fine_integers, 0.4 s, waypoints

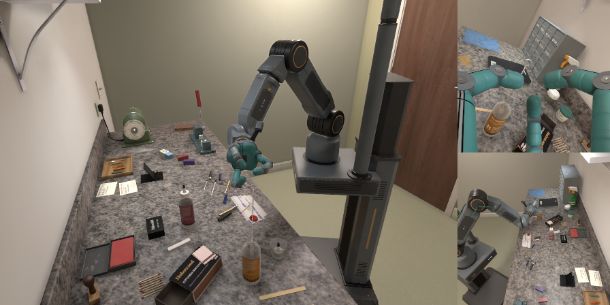R 350 601 249, -16 99 2, 99 16 -2, 26, tips 0 -21 133, 18 10 133, -18 10 132. Camera 301 1149 559, 15 -90 -42, -99 -14 -4
34970,60118,24861,-10833,-12575,-10819,2567,0,-2098,13261,1814,1034,13257,-1777,1050,13238

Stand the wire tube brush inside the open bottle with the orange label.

done
